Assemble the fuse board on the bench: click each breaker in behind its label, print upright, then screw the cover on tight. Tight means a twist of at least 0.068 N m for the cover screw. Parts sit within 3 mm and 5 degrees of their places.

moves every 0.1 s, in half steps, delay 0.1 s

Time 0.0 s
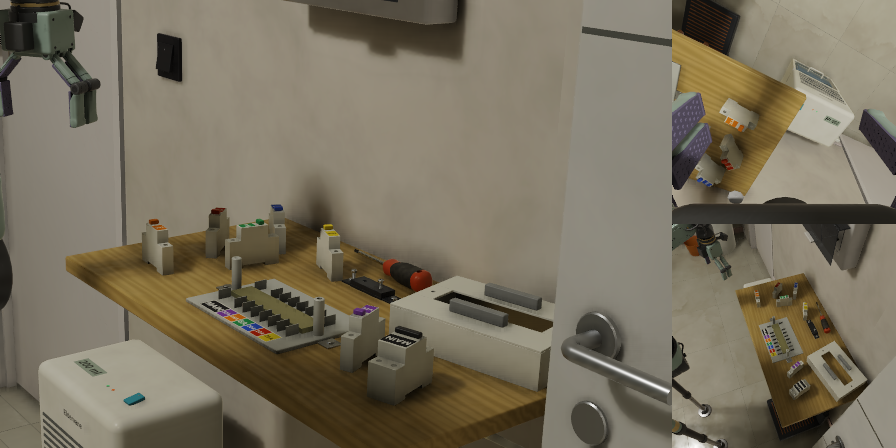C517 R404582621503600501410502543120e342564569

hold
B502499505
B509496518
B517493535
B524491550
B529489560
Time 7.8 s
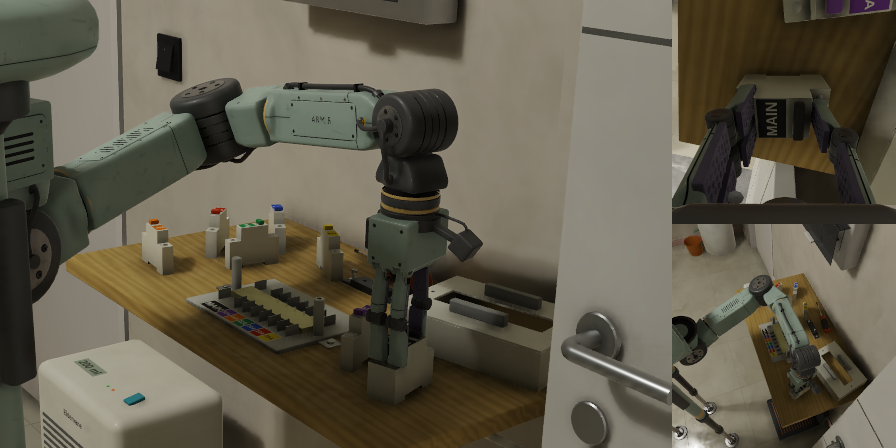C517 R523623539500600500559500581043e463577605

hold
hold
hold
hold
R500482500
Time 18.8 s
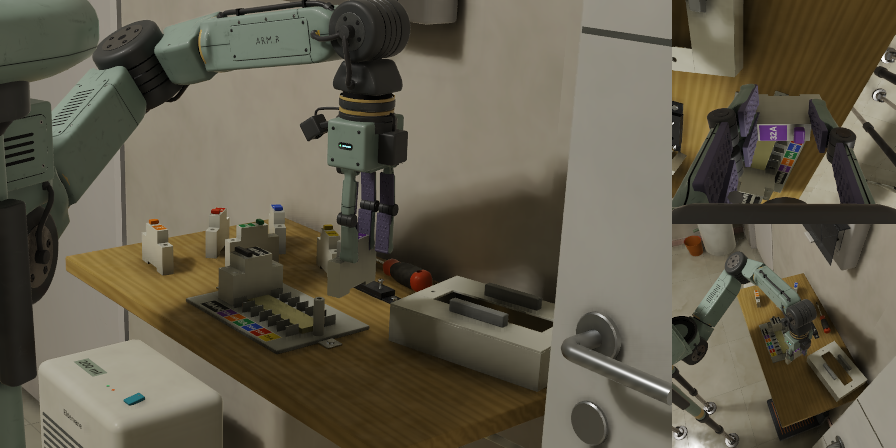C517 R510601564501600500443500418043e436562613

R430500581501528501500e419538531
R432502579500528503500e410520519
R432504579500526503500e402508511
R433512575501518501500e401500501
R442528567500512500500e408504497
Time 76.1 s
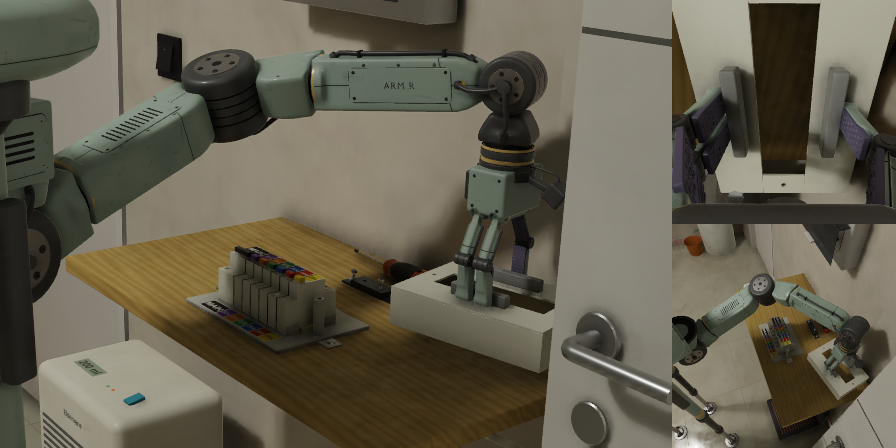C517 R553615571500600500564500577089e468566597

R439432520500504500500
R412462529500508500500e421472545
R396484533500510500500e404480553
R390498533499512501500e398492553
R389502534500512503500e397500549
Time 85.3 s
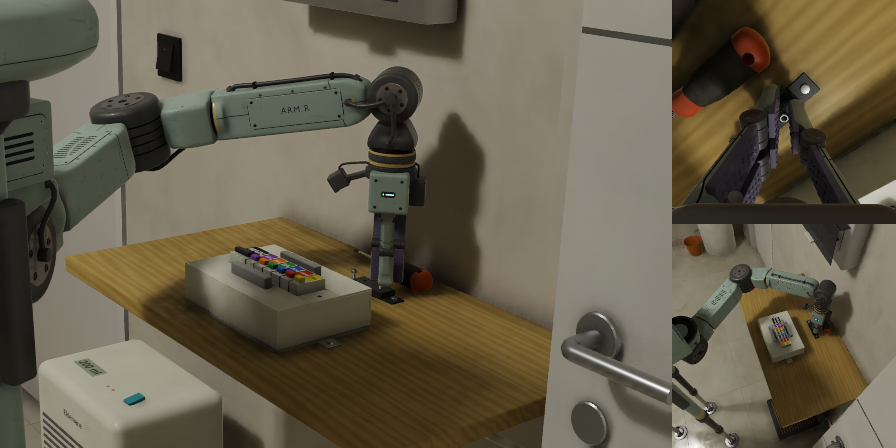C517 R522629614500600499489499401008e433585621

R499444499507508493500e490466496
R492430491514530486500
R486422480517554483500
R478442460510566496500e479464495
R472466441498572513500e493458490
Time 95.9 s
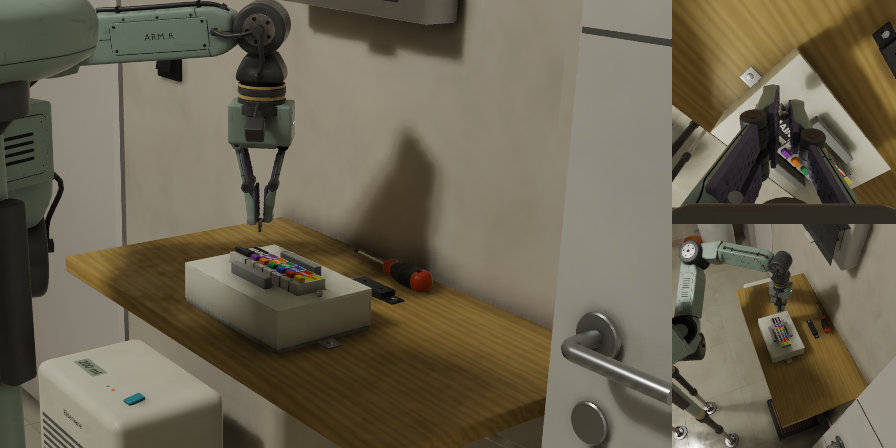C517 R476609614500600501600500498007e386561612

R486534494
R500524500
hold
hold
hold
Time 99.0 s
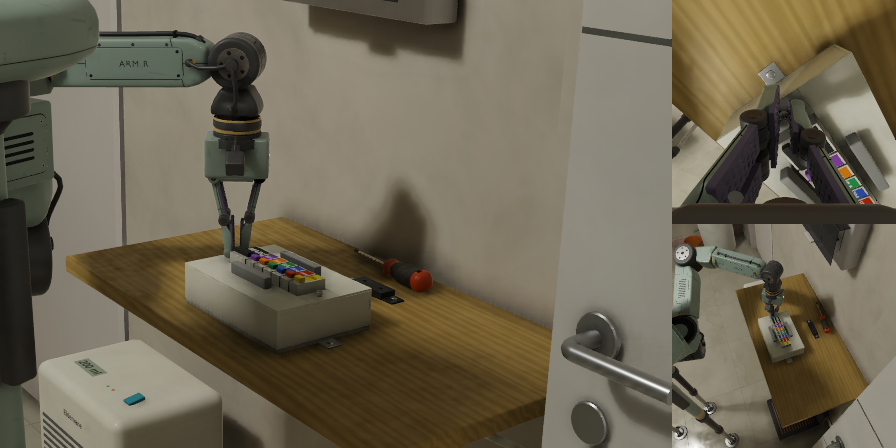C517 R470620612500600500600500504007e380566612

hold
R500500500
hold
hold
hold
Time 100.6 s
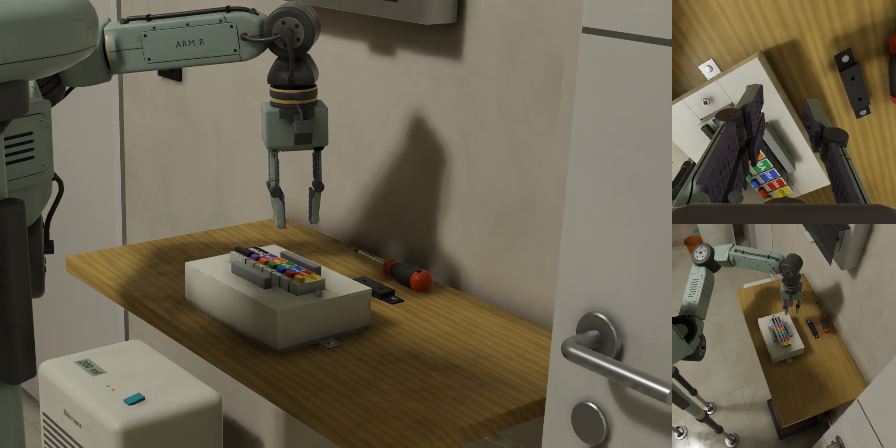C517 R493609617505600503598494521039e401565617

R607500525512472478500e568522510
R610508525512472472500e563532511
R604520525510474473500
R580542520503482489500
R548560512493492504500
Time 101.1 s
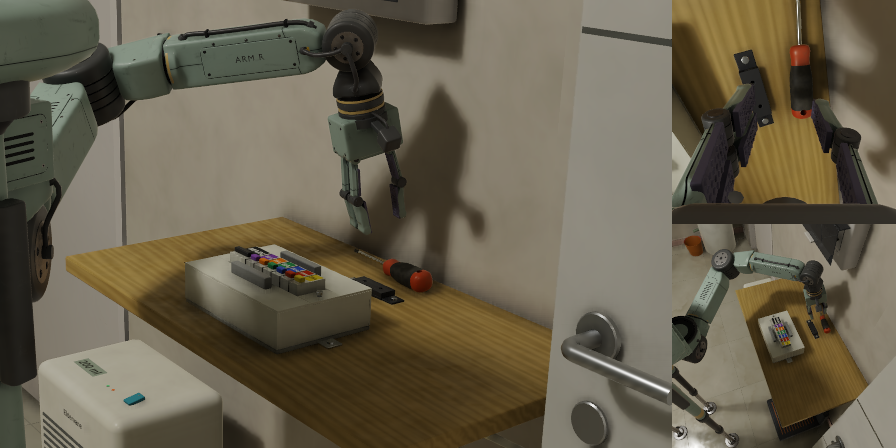C517 R521611624521597514587475543048e420570619

R524558508490496510500
R510538504493500510500
R501516501
hold
hold
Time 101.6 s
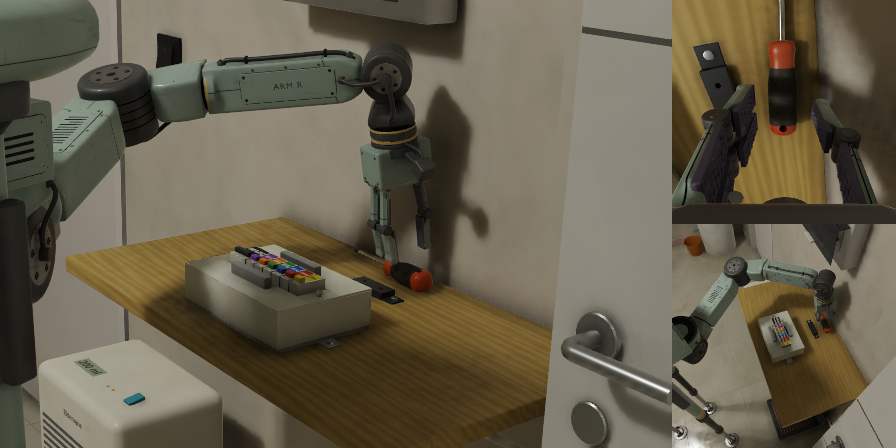C517 R528622625515599509586483547048e430576620

hold
R501512501500498500500
R503526503e499504501
R504538504
R506540506
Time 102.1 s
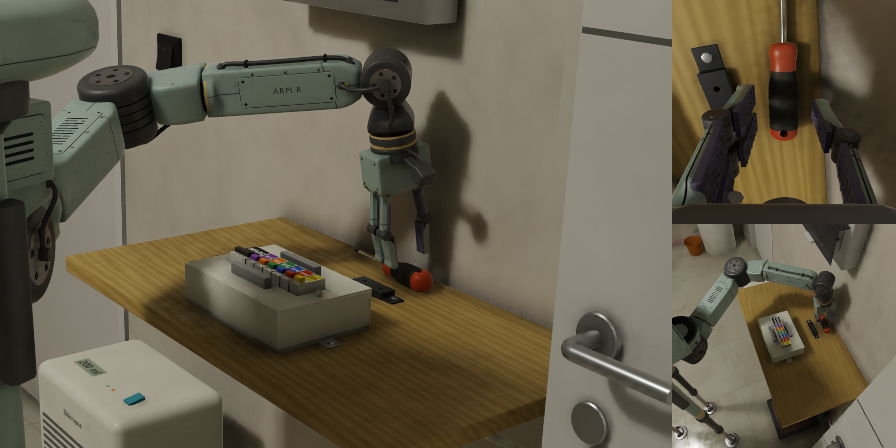C517 R528625626515598509586483548048e429576620

R506534503
R504522502
R503510500499500499500
hold
hold
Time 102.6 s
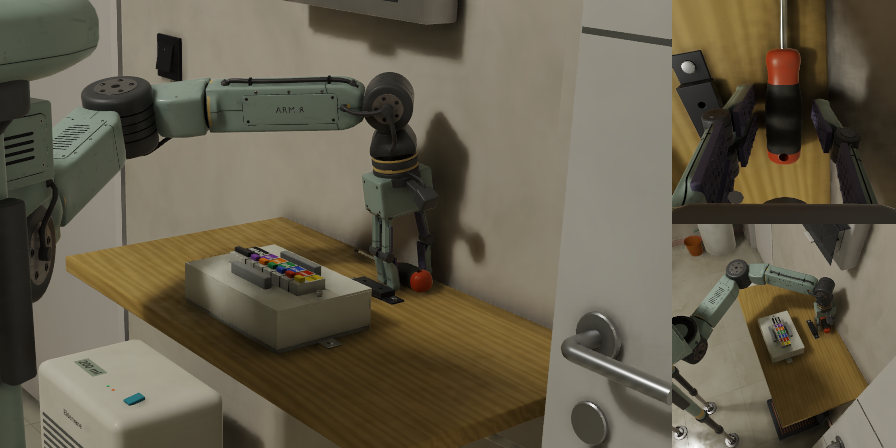C517 R529632627515598509586483548048e430580621

R500498500500500500476
hold
hold
hold
hold
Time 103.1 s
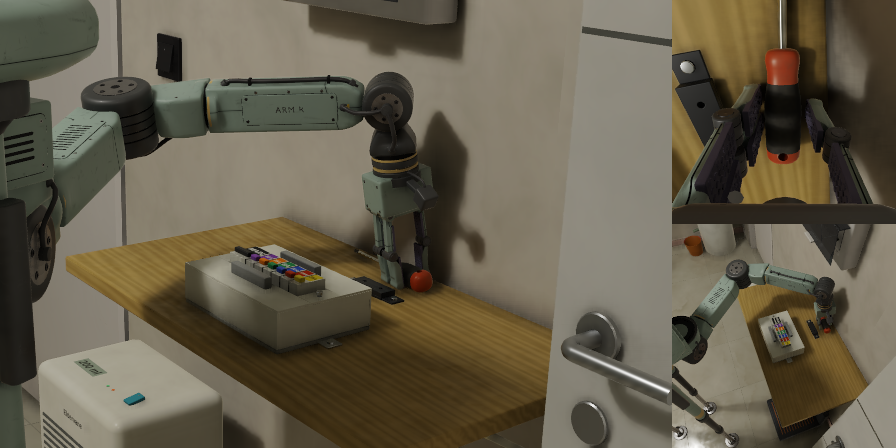C517 R530632627515598508586482548033e430580621

hold
hold
hold
R499500499500500500492
hold
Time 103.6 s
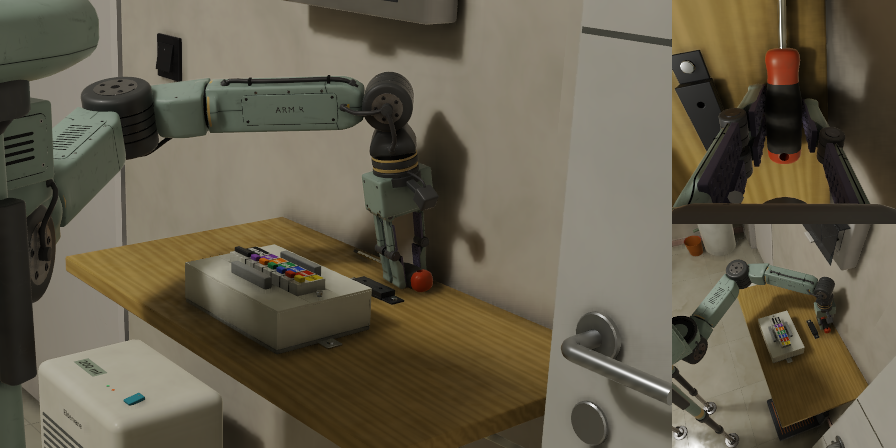C517 R530632627515598508586482548030e430580621

hold
hold
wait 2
R500482500501500499500
R500460500503500497500
R499436490503500494500e490464493
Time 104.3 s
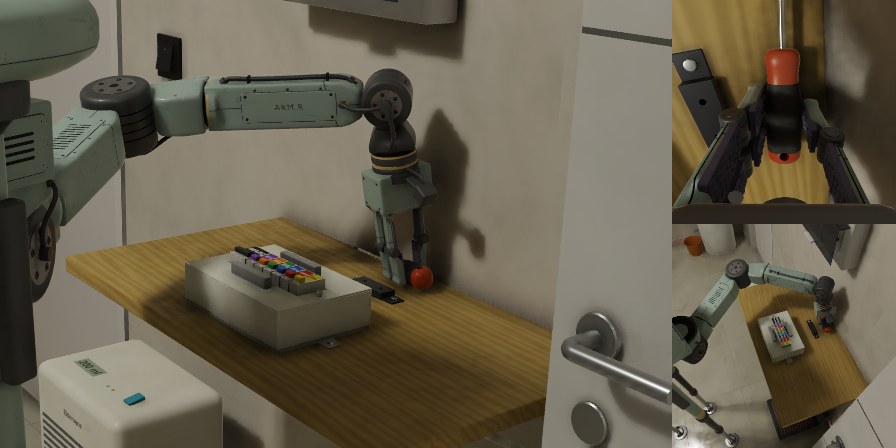C517 R529630627516598509586481548030e430580621

R496422476502500493500
R496430446497498491500
R496448418489498488500
R495464405480498491500e484496501
R494466406472498494500e493500501
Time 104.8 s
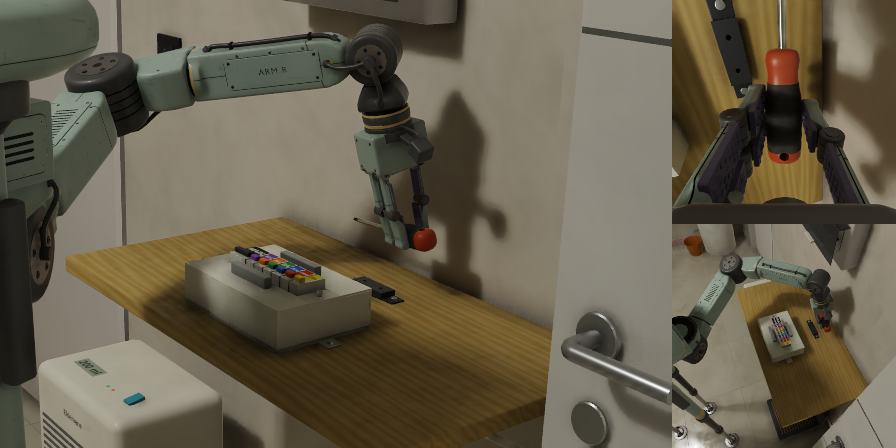C517 R529613613524597506583476550030e426572619

R495466405468498498500e501506501
R496468409466498499500e508514503
R495470408469498496500e501514504
R492470411473498492500e491514505
R489470411473498490500e490518507
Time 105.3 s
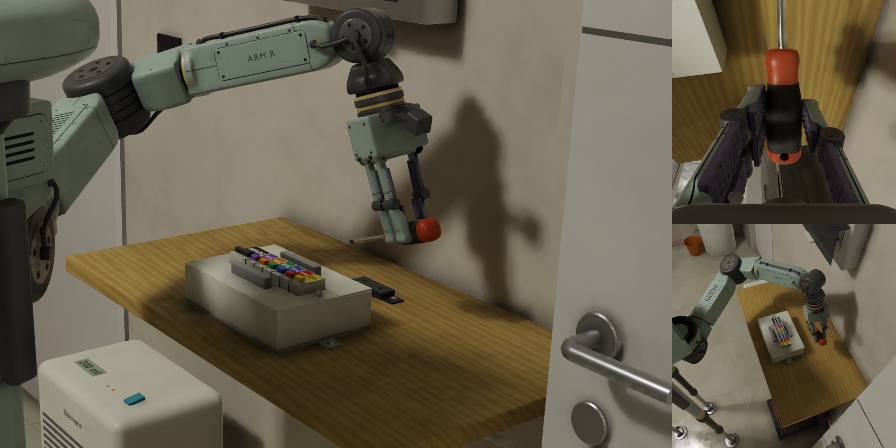C517 R527604588528594480581488557030e426574620

R491472415472498491500e490520507
R492474416472498491500
R490474418473498492500
R489474416472498491500
R488478418475498491500
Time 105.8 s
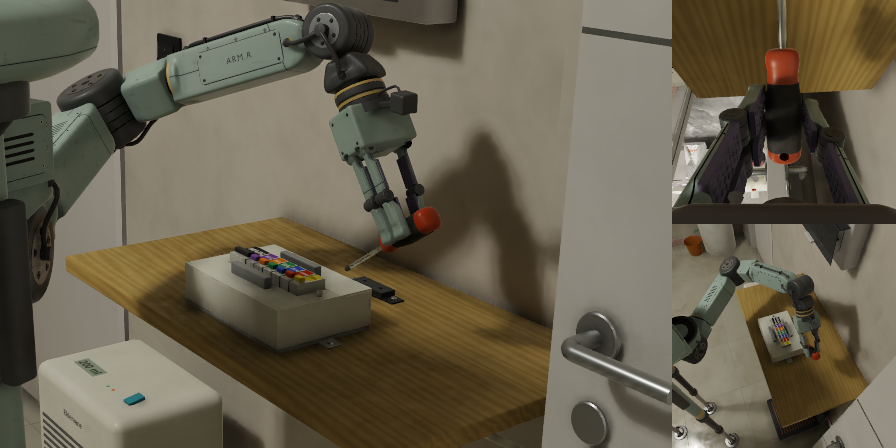C517 R524597565537584459579495561030e424578621

R485488420479498492500e494520506
R482502429483498494500e493516504
R478518468489500497500e479522507
R476526504
R480514519506500506500
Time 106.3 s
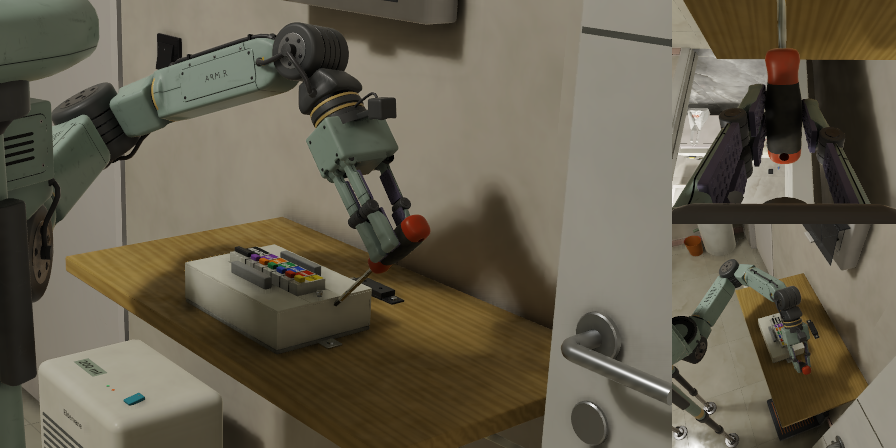C517 R519597550542574448578500562030e421584623

R486496514518500513500
R483478517525500520500
R475468529532500525500
R469464538533500526500
R469470538533500526500
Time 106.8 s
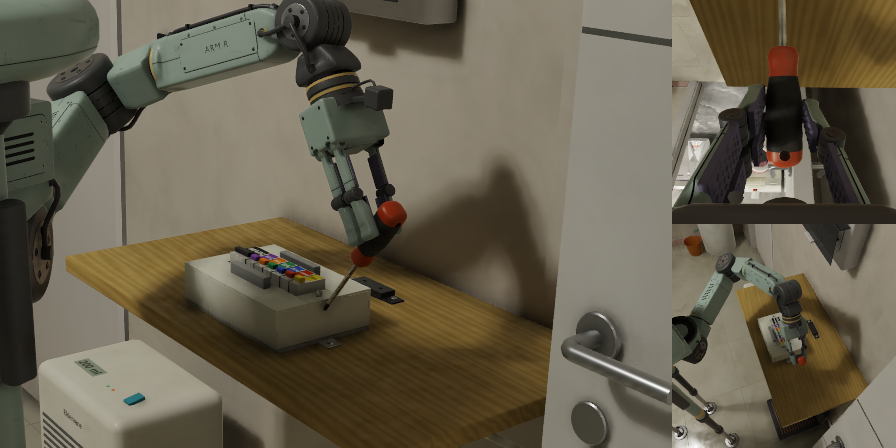C517 R514593556530588462578500562031e421574620

R469476540535500528500
R468478542535500528500
R467484543533500526500
R468490542532500525500
R475494535528500520500
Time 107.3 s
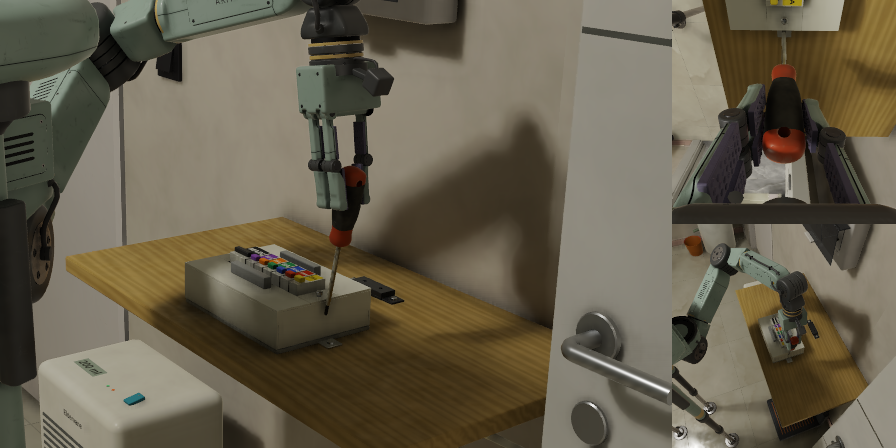C517 R505588566508599489578500562031e424556613

R483498522519500515500
R490500513513500510500
hold
hold
hold
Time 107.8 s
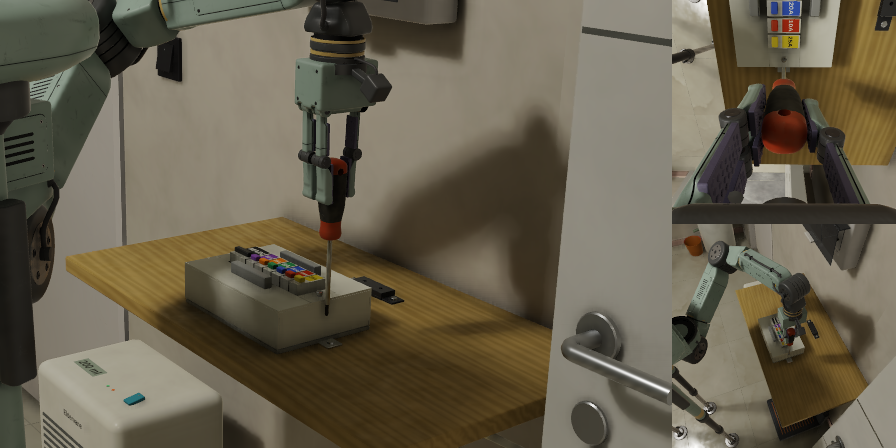C517 R502587571500600500578500562030e425551609

R500486500501500501490
R500470500501498501500e497482489
R497456503503490500500e493474484
R494456508503484500500e488476487
R491472514501486501500e486488494
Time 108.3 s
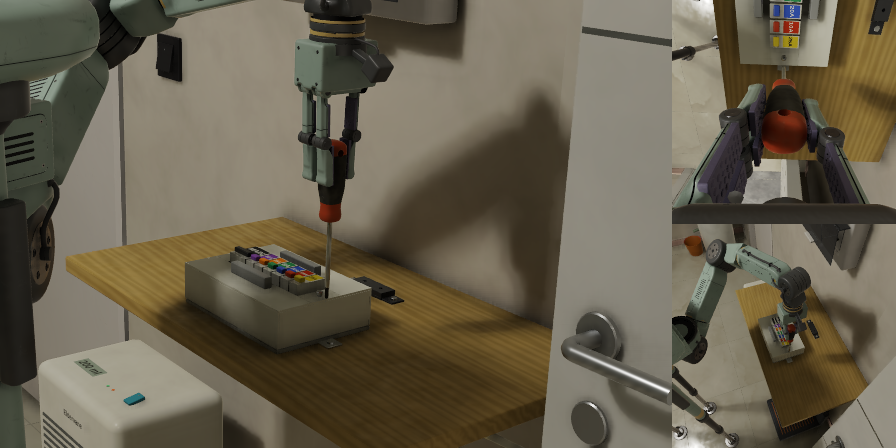C517 R502580571500600501575500566030e424548608

R491490517500492500500e482500501
R493498513500496500500e484504504
Re491502503
R500500500500500500500
R501502499499500499500
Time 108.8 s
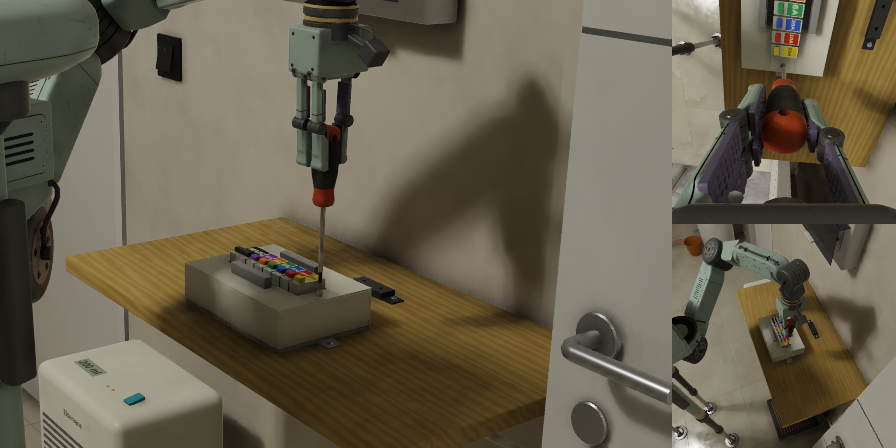C517 R500578574499600501571500570030e422546607

hold
hold
R500504500497500500500
R500512500
R499516501
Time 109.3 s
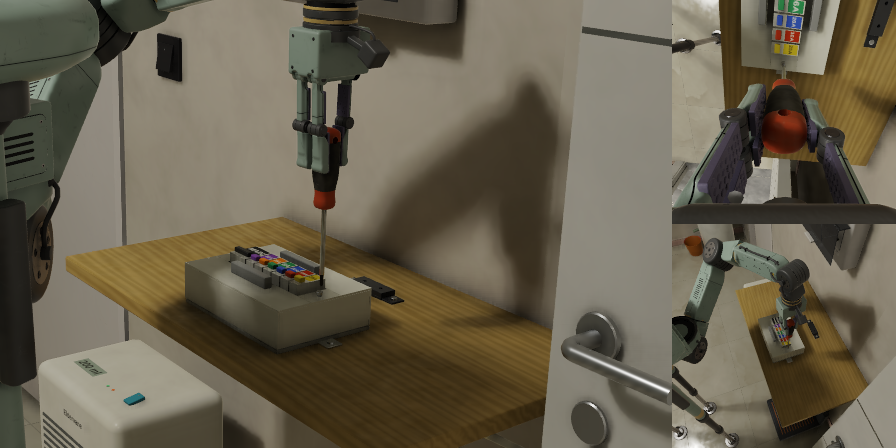C517 R500579574500600499571500570030e422547607

R500516500
R500510500
R501506499
hold
hold
R501506499499548499500
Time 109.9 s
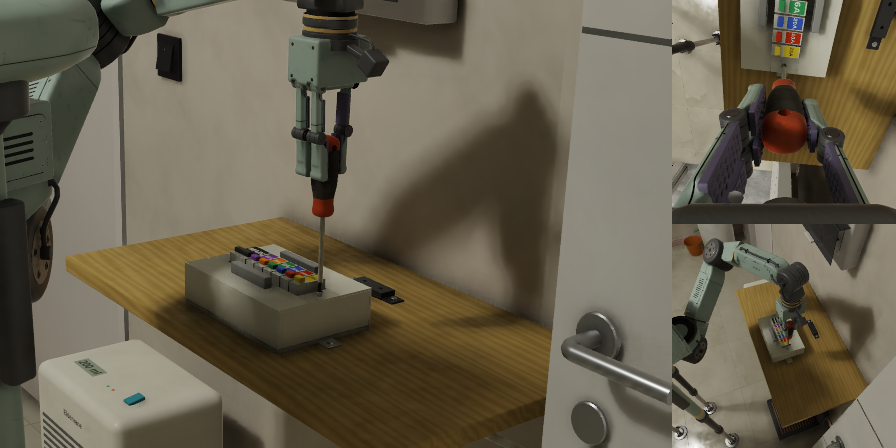C517 R500581574500600500571500570030e421548608

R500506497499598499500e528550529
R499508499499620499500
R500508500497618497500
R500508500497620500500e521540516
R500508500497618500500e498508504
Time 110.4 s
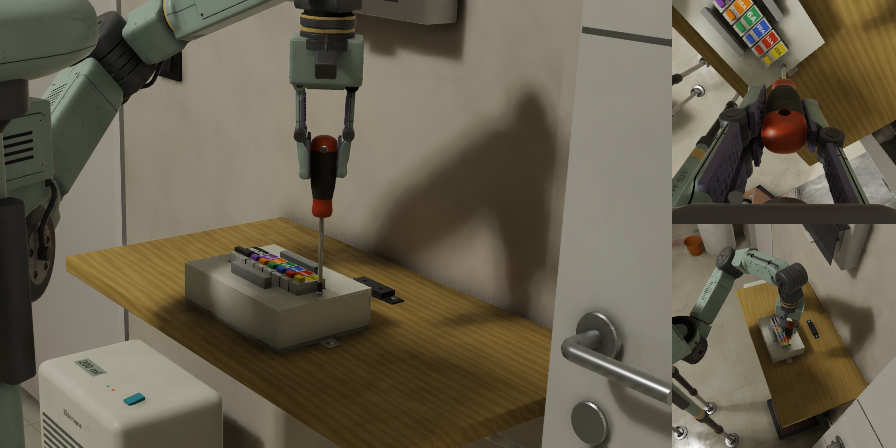C517 R499581573500600500599500489030e429559614

R499508499499620499500e489496500
R499508499499622499500e496508504
R500508500497622500500e500512506
R500508500497622500500e498508504
R499508501497622500500e496506504
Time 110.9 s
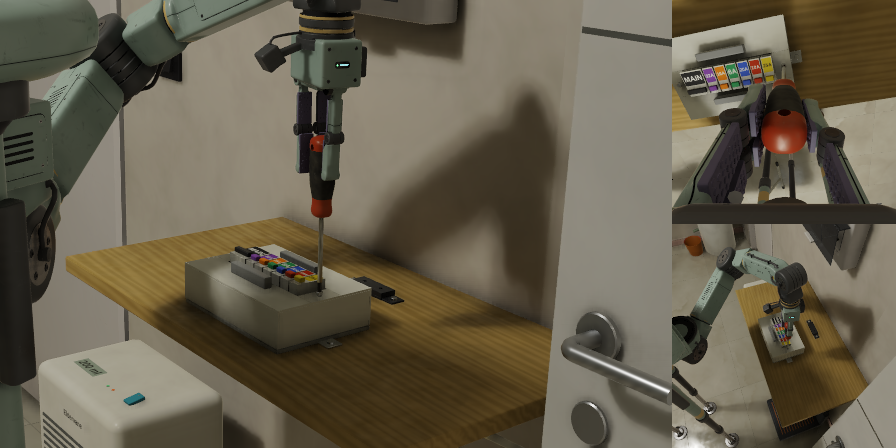C517 R499581574500600500537500407030e429560614

R499508501497622500500e494504503
R501508501497622500500e494502503
R501508501497618500500e501508504
R501508501497620500500e501510504
R501508501499620499500e497504503
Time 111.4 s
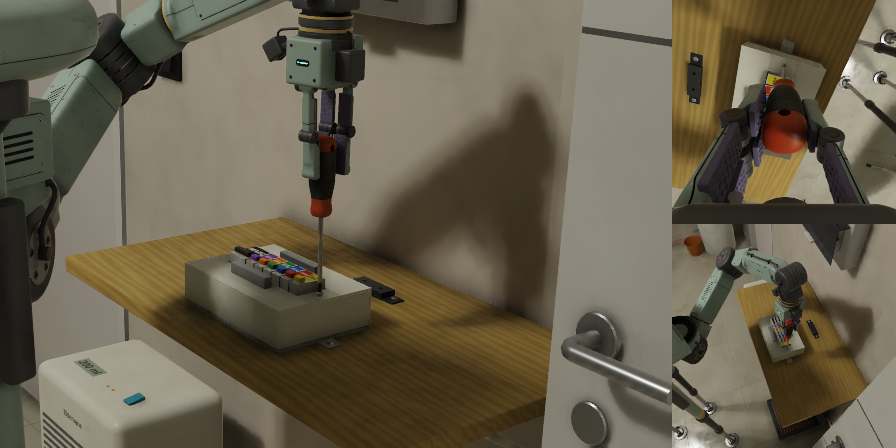C517 R499581574500600500434500425030e428560614

R501508501499622499500e497506503
R501508501500618500500e500506503
R503508500500620500500e503508503
R503508500500622500500e501504501
R503508500499622501500e497500500
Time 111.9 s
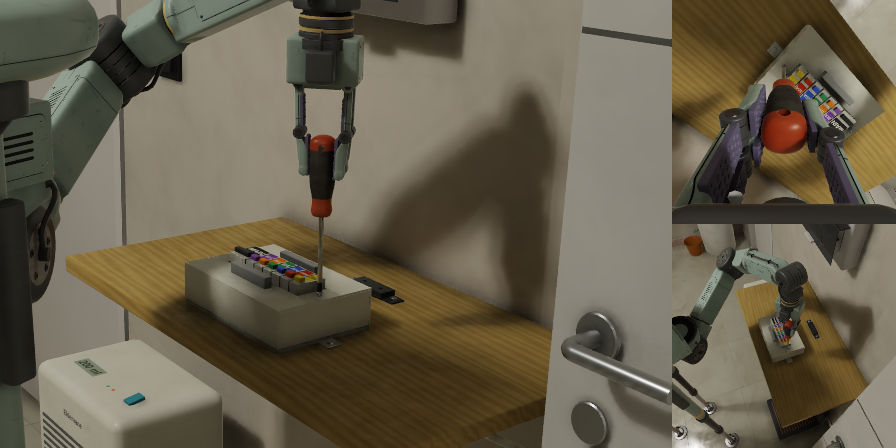C517 R499581574500600500403500526030e428560614

R504508502497620500500e500506503
R503508500499620499500e501508504
R503508500499620499500e501506504
R503510497500622500500e513520507
R503508497500612500500e518526507
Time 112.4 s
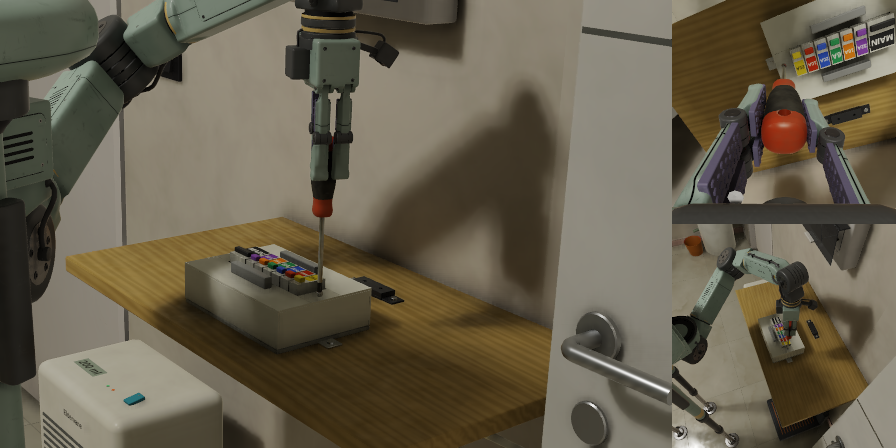C517 R500581574500600500479500598030e429560614

R503500500e507510502
R501492501499500499500e492490497
R499492501499442499500e475468491
R499494501500402500500e464452485
R499498501500384500500
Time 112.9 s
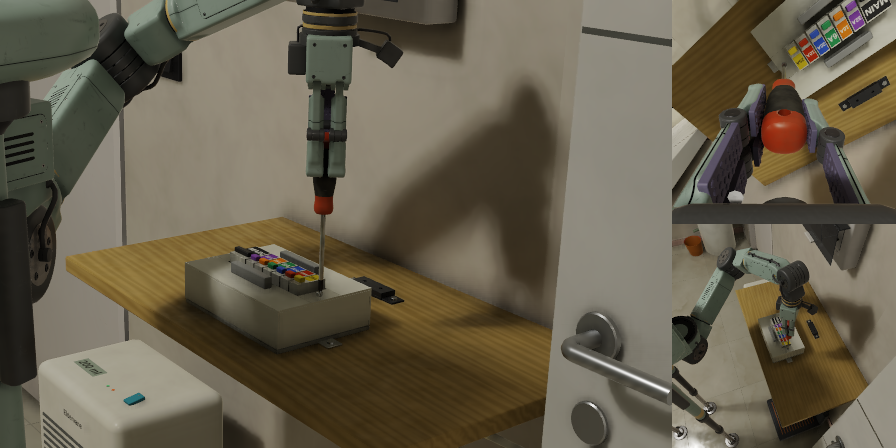C517 R500580574500600499487501599030e429560614

R499500501500380500500
R497500500500378500500e479474487
R497500500500382500500e494494497
R497500500500378500500e501504501
R497500500499378501500e501504501
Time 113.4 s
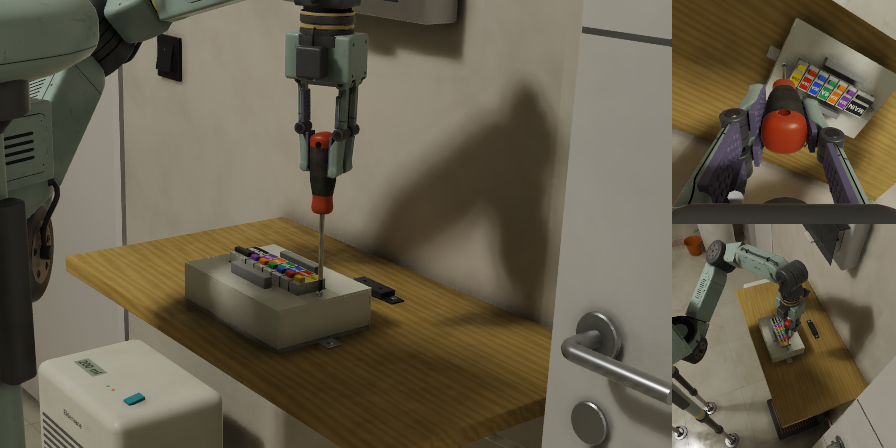C517 R499580574501600500405501533030e422551610

R499498499499380501500e496492496
R499498499500378503500e494490494
R499500499501380501500e497496497
R500500497500380500500e501502501
R500500497500380500500e503502503
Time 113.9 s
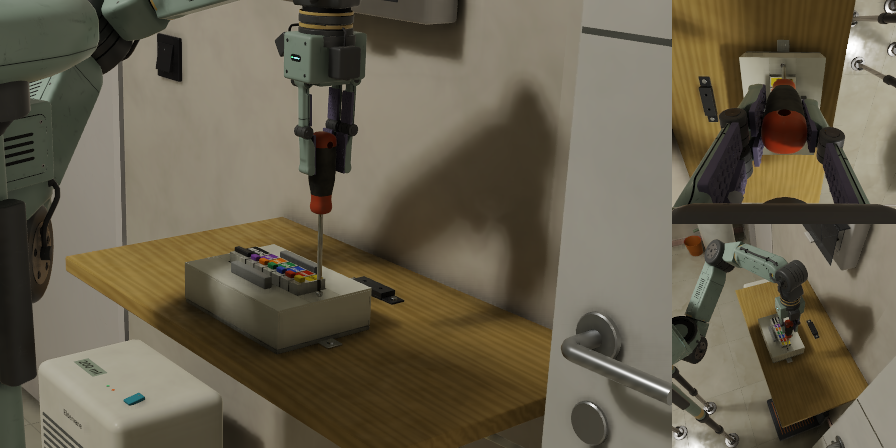C517 R499580574500600500429500429030e422550609

R500500497499378501500e504502502
R501500499499378501500e503502500
R501500499499378501500e501500499
R501500499500378500500e506506503
R501500499501376501500e506506503
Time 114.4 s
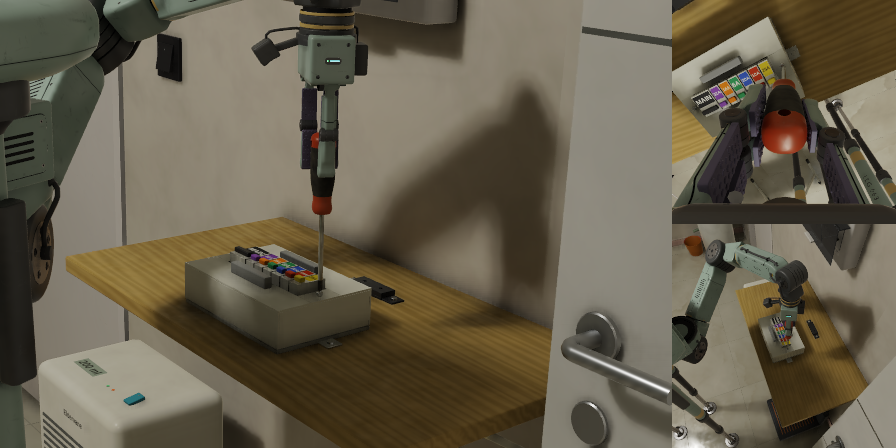C517 R499580574500600499533499406030e422550610

R503500500500380503500e506502500
R503500500499382501500e503500500
R501508499500402500500e503508506
R500516500500426500500e501512507
R501514501500458500500e501508504
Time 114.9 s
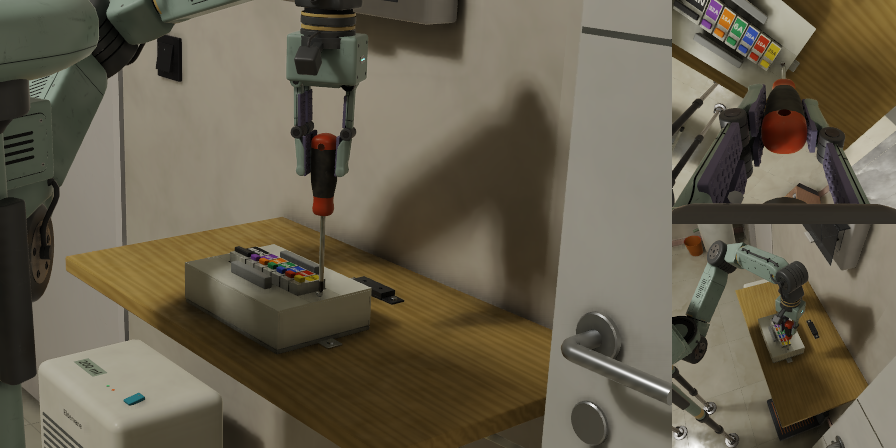C517 R500581573500600499597499477030e423551610

hold
hold
hold
R500514500500550500500
R499512501500598500500
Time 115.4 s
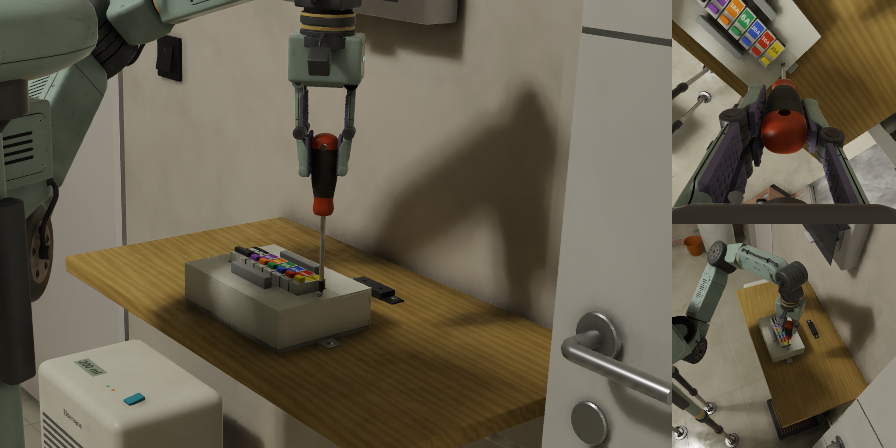C517 R500581573501600499599499485030e423552610

R499512501500618500500e529548519
R499510501500622500500e513524510
R499510501500622500500e503512506
R500510503500624500500e498508504
R500510503500620500500e496502501
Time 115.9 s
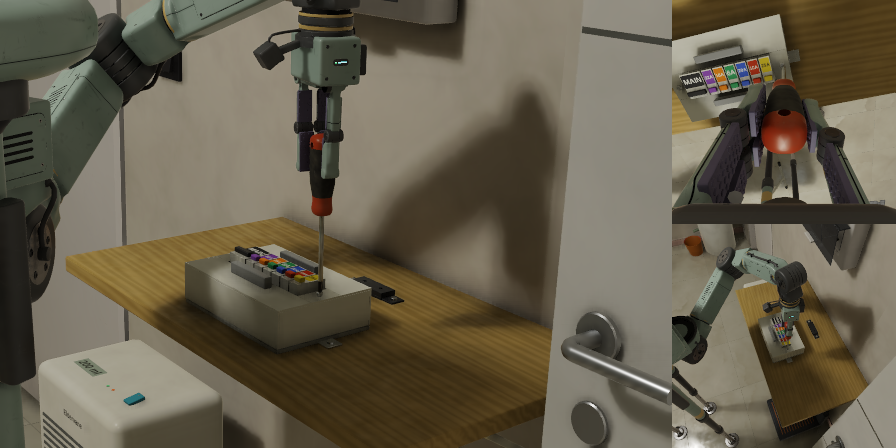C517 R499581573501600499534499406030e429560614

R500510503500622500500e493498501
R500510503500622500500e500506503
R501510504501624499500e501508504
R501510504501622499500e497504503
R501510504501620499500e492498500
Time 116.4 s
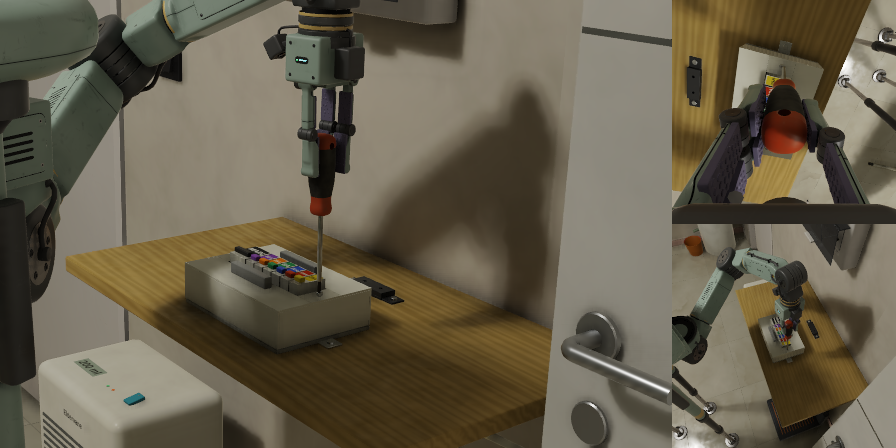C517 R499581574500600499431499427030e429560614

R503510503501622499500e496502501
R504510504501622499500e500504503
R504510504500622497500e501508504
R504510502500620497500e497506503
R504510502502620496500e496500501
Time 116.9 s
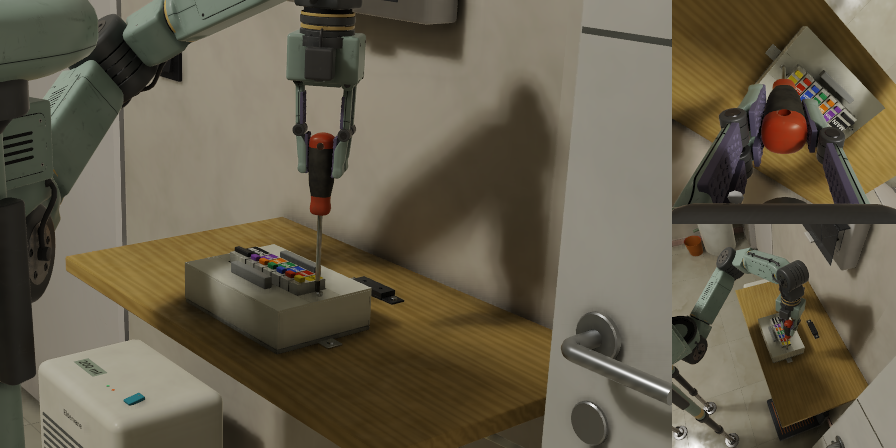C517 R499581574499600498404500529030e429560614

R506512500502620496500e500506503
R506512500500620497500e500508503
R506512500499624496500e497506503
R506512500499622496500e507524510
R504510499499610496500e513528510
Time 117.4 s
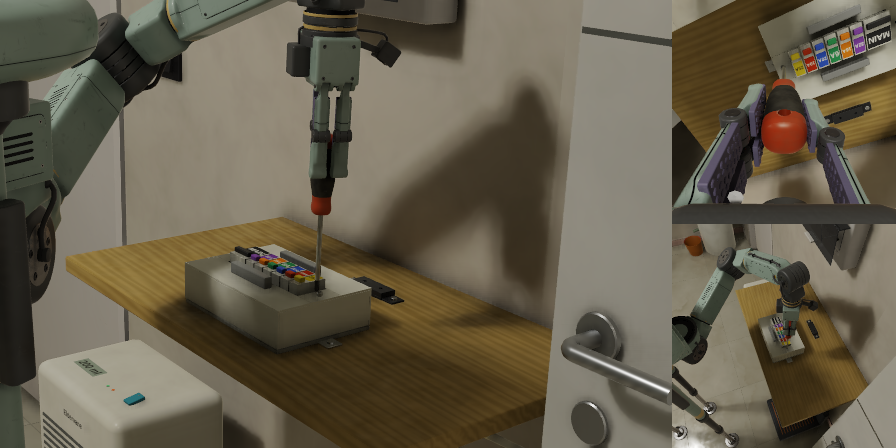C517 R499581574499600500482500598030e430560613

R504502499497564497500e503512506
R503496500497504497500
R499494501499444499500e473472492
R499494501500402500500
R499496501500382500500
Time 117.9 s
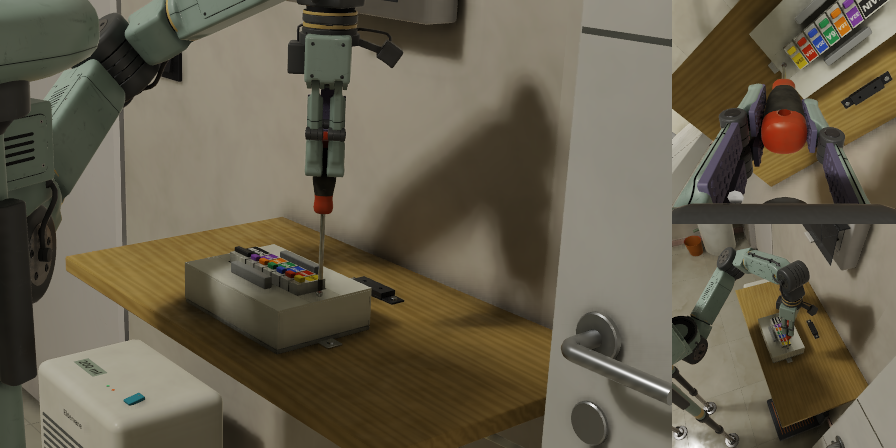C517 R500580574500600499492501600030e429560614

R499500501500380500500
R499500501500380500500e476470487
R497500500500380500500e490488496
R497500500499382501500e499500501
R497500500499378501500e501504501
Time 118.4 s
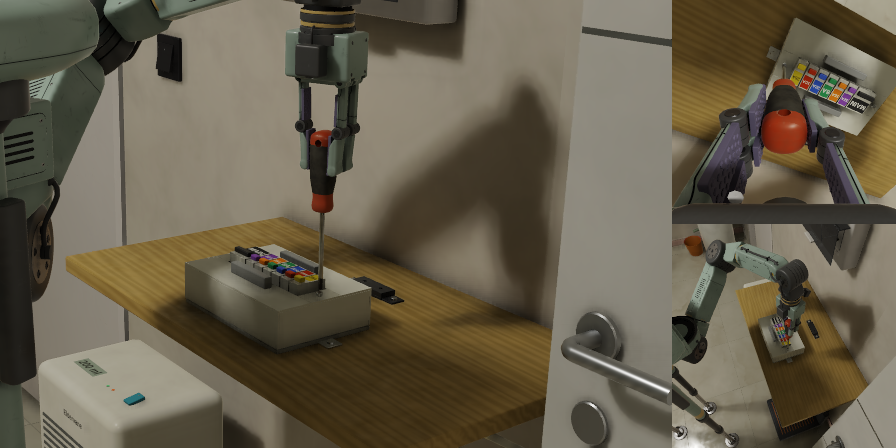C517 R499580574500600499407501537030e422551610

R499500499500378503500e501500499
R499500499501378501500e501498499
R499498499501380501500e500498500
R499500499500380500500e500500500
R500500497499380501500e500502500
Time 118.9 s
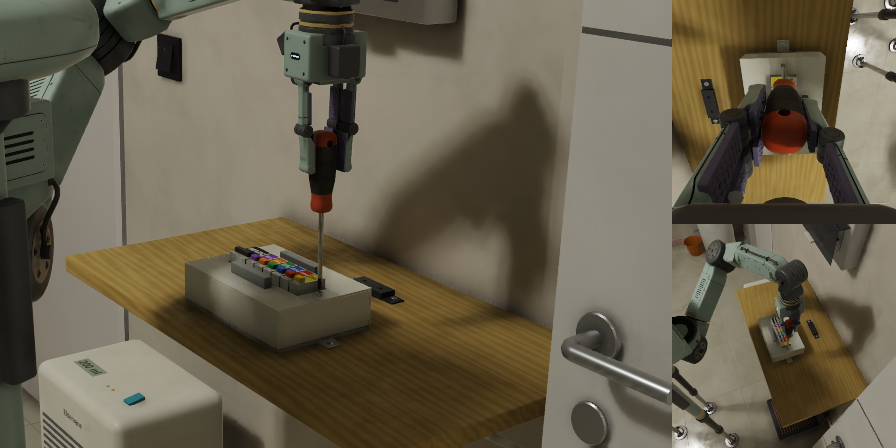C517 R499580574500600500426500432030e422551610

R500500497499378501500e503502500
R500500497501378501500e504502502
R501500499501378501500e504502502
R501500499500376500500e503502500
R501500499499378501500e501500499
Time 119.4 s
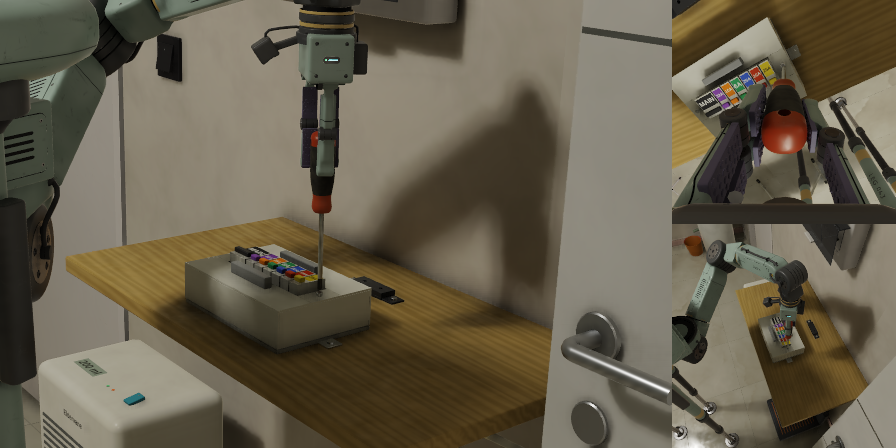C517 R499580574500600500528500404030e423551610

R501500499499378501500e501498499
R503500500500384500500e504502502
R503508500500400500500e503504503
R503514500500426500500e501508504
R500512500500460500500e501508504
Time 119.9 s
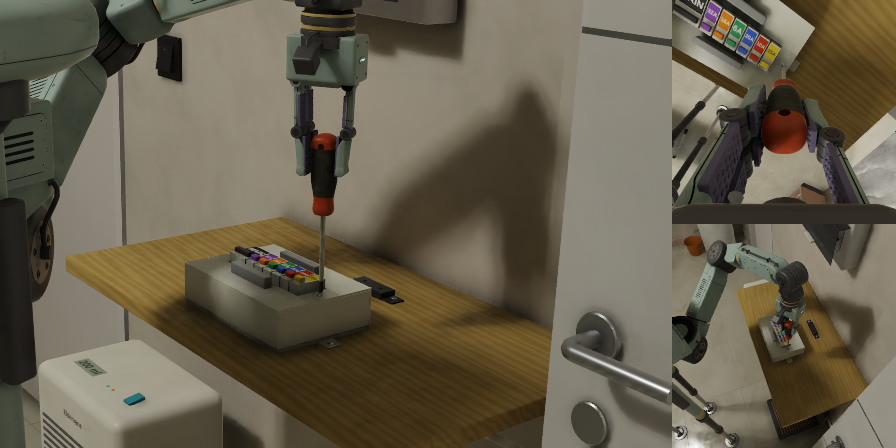C517 R500581573500600499597500474030e423551610

hold
hold
hold
R501510501499550501500
R499510501500598500500
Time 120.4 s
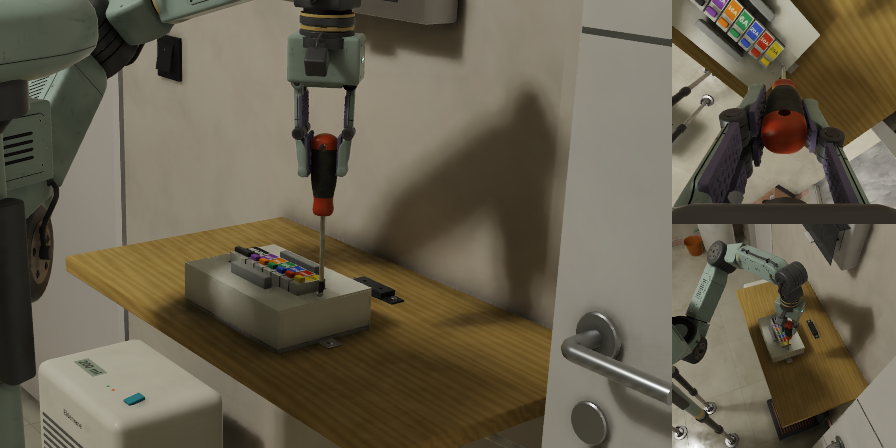C517 R500581573501600500598499481030e423552610

R499510501500616500500e529546519
R500506500499620499500e515528510
R500506500499622499500e506514506
R500506500499622499500e496504504
R499504501497620500500e490496501
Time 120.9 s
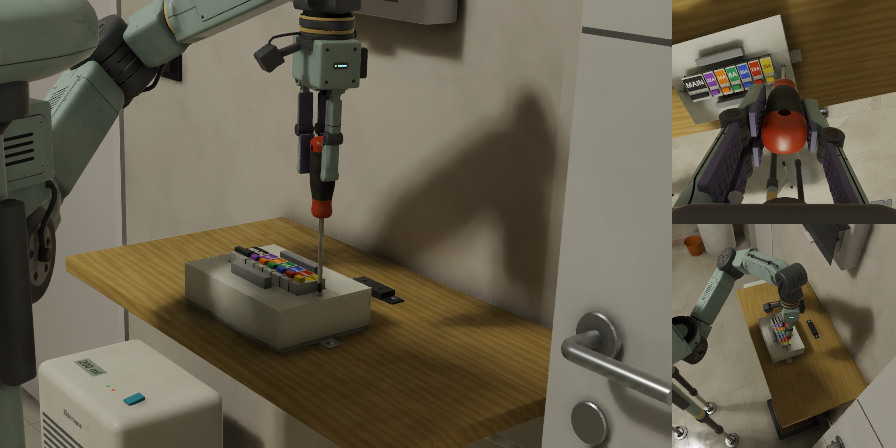C517 R499581574500600500531500405030e429560614

R499504501499620499500e497504503
R501504501499620499500e500508503
R501504501497622500500e500506503
R501504501499620499500e499502501
R501504501499622499500e496500501
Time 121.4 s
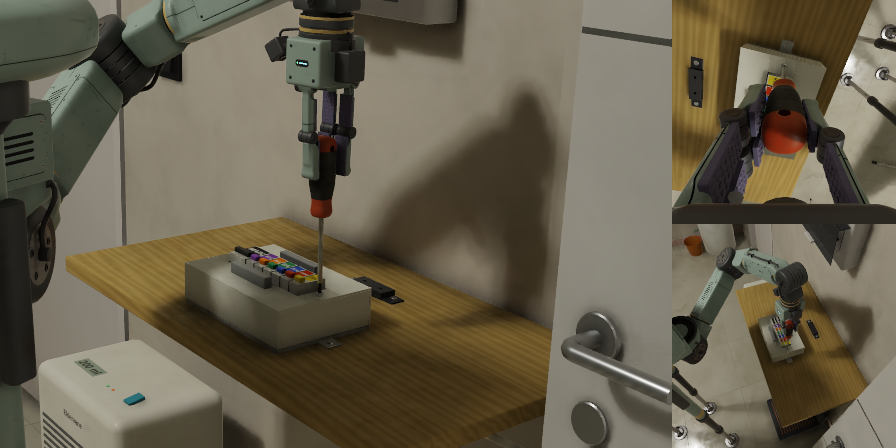C517 R499581574500600500430500428030e428560614

R501504501499620499500e497500500
R501504501499620499500e503506503
R503504500499620499500e503506503
R503504500499620499500e499498499
R503504500499622499500e500502500
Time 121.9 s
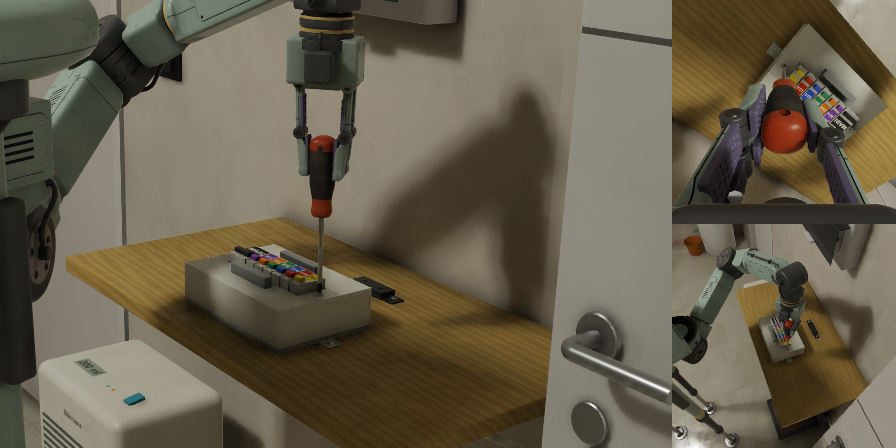C517 R499581574500600500405500530030e428560614

R503504500499620499500e501504501
R503504500499620499500e504506502
R503504497499618499500e501502501
R503504497499622499500e514518506
R503502497499610499500e518524507
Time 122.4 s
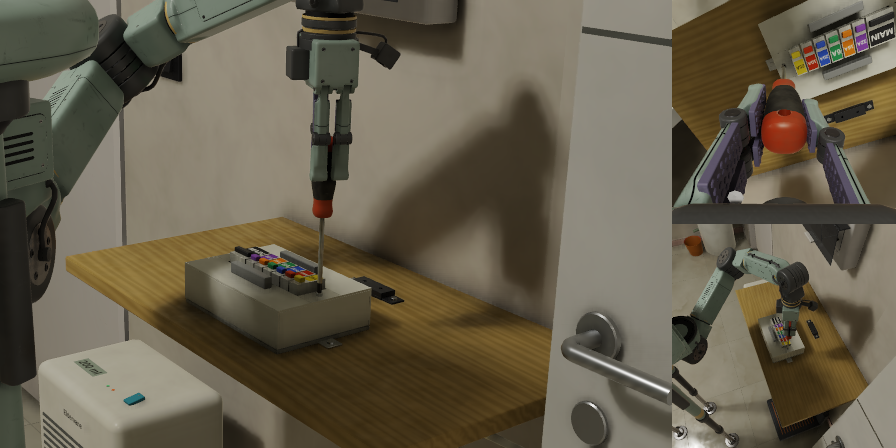C517 R500581574500600500482500598030e429560614

R503496500499564499500
R500488500499504499500
R500488500499444499500e475464488
R499494501500400500500e459446481
R497498503501380501500
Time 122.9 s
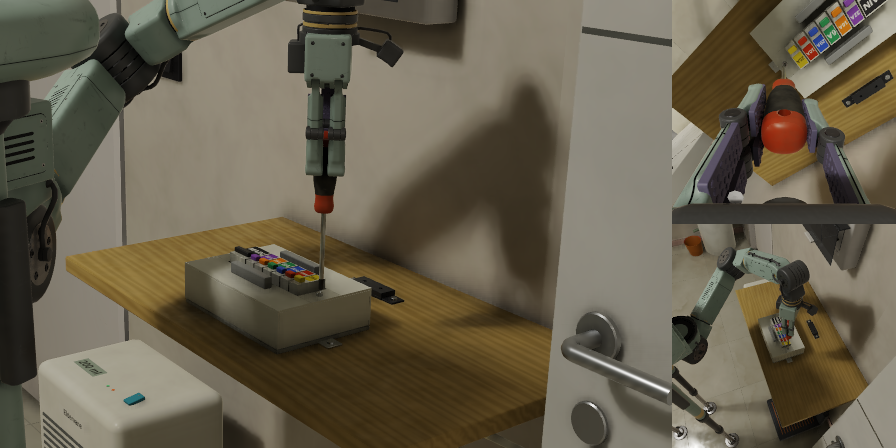C517 R500580574500600499493501600030e429560614

R499500501500380500500
R499500501500380500500e480474488
R497500500499380501500e494494497
R497500500499378501500e499502501
R497500500501380501500e501504501
